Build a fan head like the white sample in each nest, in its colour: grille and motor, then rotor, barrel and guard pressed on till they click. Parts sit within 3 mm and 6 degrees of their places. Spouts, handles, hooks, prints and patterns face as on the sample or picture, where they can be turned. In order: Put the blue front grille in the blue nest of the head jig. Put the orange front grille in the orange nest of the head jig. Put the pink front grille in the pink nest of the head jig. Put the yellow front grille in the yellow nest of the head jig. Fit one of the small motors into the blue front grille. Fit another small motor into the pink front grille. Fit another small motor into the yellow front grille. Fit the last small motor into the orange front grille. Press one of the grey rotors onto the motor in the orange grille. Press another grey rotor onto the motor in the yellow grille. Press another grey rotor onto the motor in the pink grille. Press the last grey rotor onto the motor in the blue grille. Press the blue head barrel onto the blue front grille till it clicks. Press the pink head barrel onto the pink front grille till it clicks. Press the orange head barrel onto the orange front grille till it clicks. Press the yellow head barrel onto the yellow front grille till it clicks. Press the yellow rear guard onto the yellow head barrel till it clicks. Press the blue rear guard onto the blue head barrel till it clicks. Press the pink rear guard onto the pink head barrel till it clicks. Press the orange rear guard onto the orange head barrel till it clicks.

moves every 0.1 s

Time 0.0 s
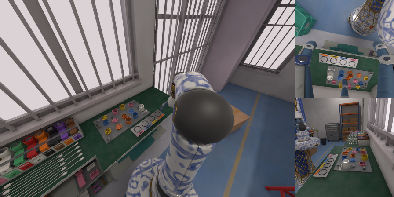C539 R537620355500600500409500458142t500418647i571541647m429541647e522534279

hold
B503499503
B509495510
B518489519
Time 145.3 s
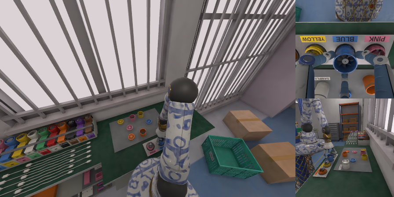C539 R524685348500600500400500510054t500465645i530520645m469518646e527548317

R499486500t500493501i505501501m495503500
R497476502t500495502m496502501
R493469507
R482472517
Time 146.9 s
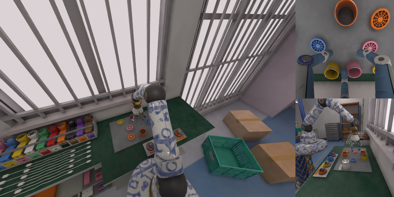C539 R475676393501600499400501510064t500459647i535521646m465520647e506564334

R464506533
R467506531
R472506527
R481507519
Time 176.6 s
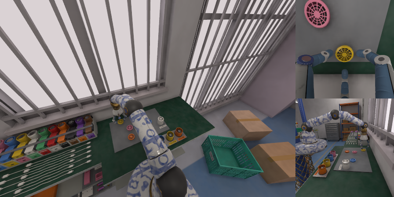C539 R432685398500600500400500510064t500460646i534520646m465521647e480592340

hold
R501506500
R501513500
R501516500
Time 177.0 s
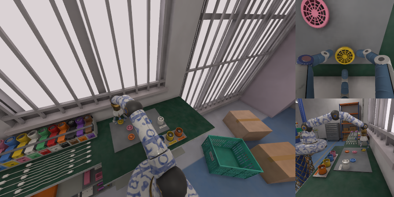C539 R432688398500600500400500510064t500460646i534520646m465521647e480593341

R500514500
R500511499
R500507500
R500503500
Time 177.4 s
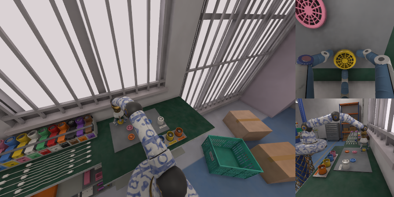C539 R432693398500600500400500510064t500460646i534520646m465521647e479596341

hold
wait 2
Rt500504501i497497501m505497500
hold
Rt500505500i496497500
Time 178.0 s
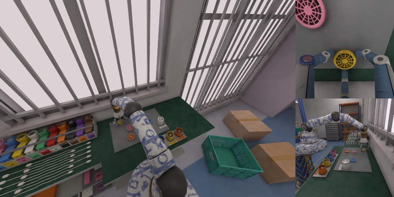C539 R432693398500600500400500510060t500462647i533519647m467519647e479596341

Rt500506500i495498500m505497500
Rt500506500i495498500m505497500
Rt500501500i495498500m501499500
Rt500504498i494496498m507496497
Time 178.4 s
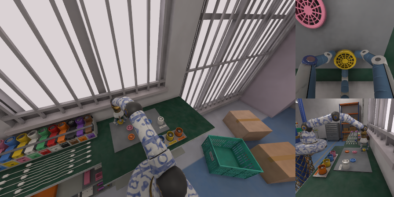C539 R432693398500600500400500510052t500466647i530518647m470518647e479596341

Rt500510497i488492496m513492495
Rt500515495i484490493m519489492
Rm517490493
R502497499
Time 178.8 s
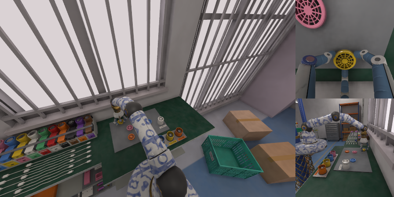C539 R432693398500600500400500510049t500467647i529516646m472517646e479596341

R505492498
R513488496
R524486492500499500500
R534486488
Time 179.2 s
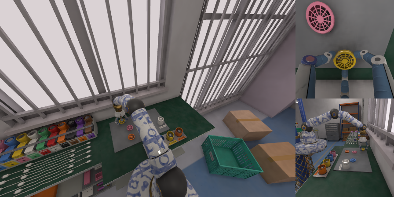C539 R438689396500600500400500509049t500467646i529516646m472517646e484588340

R542488484
R547490483499499500500
R549491483
R548492483
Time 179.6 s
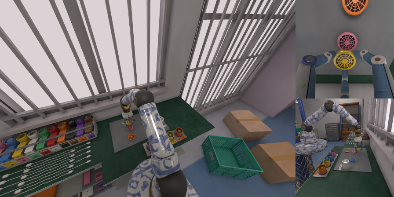C539 R457684389499600500400499508049t500467646i529516646m472517646e496572337

R548493483500499499500
R548493483
R548493483
R548493483499499500500
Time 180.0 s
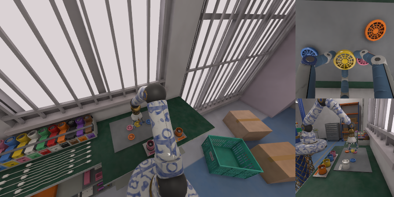C539 R477681381500600501400500507049t500467646i529516646m472517646e507561332

R548493483
R547493483
R547493483499499499500
R548493483i484492494m516489494
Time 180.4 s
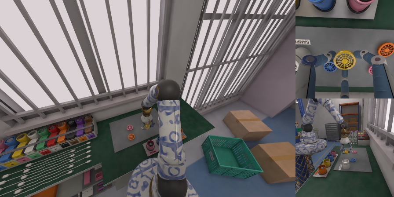C539 R498678374499600501400499505049t500467646i529516646m472517646e519554325

R549493483
R548493483500499500500
R547493483
R547493483499499499500
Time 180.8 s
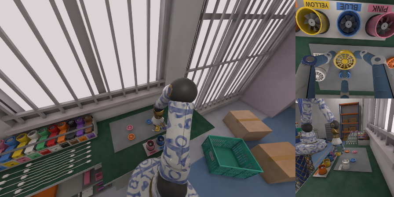C539 R519676367499600501400499504049t500467646i528517646m471516646e529549318

R548493483499499499500
R546494483
R541495485500499500500
R533498488
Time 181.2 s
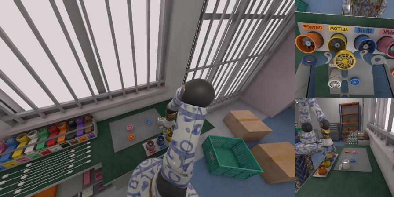C539 R538673360499600500400499503049t500467646i528517646m471516646e537546311

R522502493
R512504496i485490494
hold
hold
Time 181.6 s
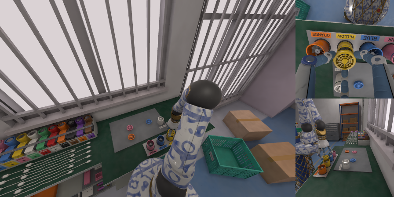C539 R545674358500600500400500503049t500467646i528516646m471516646e540546309

hold
hold
R499505500500499500500
R499511500
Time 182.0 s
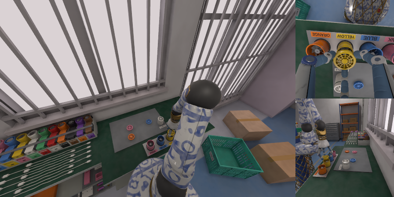C539 R544675358500600500400500502049t500467646i528516646m471516646e540547310

R499512501500499500500
R499510500
R500507500
R500505500
